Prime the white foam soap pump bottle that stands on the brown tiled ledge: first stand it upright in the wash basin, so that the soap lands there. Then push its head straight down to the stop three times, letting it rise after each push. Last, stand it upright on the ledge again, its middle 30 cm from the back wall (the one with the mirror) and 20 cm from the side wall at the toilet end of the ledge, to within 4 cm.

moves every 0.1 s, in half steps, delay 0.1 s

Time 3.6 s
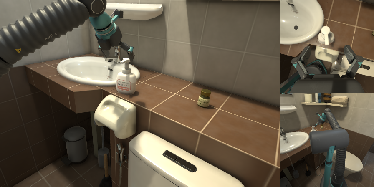C526 R485542419525578557592498461096e397550347

R504500520
R501498508
R500500504
hold
hold
hold
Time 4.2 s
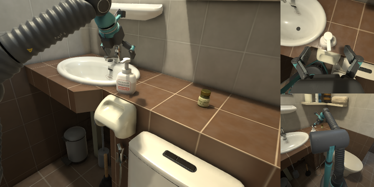C526 R485542423523579557593500463096e402551351

R505512508500500502494
R509526517500500502481
R514540527
R514548531500500498472
R515550533
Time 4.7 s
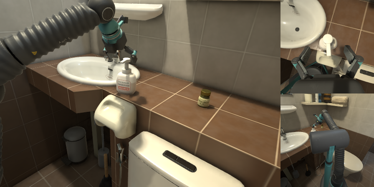C526 R487548427522579557593500463094e402551351

R512542527500500500466
R510530519
R505520512500500500460
R502510506500500500460
R502502502500500500460
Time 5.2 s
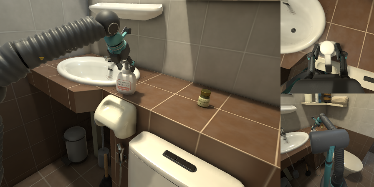C526 R490558433523579557593500463041e402551352

R500500502500500500490
R500500502502500500490
R500500500502500500490
hold
R500500500
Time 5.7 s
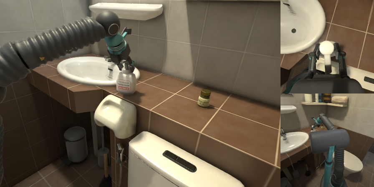C526 R490558433523579557593500463041e402551352

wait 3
R496484504
R489466513500498500500
R474450530
R462446549500496500500
R445458568500492500500
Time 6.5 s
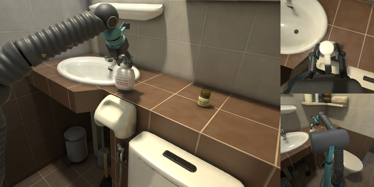C526 R488552436522579557593500464041e405552355

R436478581502490500500
R431490588502490500500
R431496588500490500500
R433498587500490500500
R432498585502490500500
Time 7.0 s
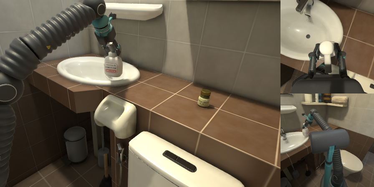C526 R471546458518579558596500471041e406554365

R430496586502490500500
R430496586502490500500
R433504587500490500500
R434512585500490500500
R438532581502490502500
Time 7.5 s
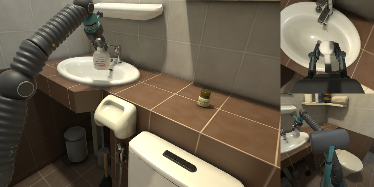C526 R452546481513579560598499480041e407560381

R443548571502490502500
R454570554500492500500
R467590541500494500500
R481602519
R492606507500498500500
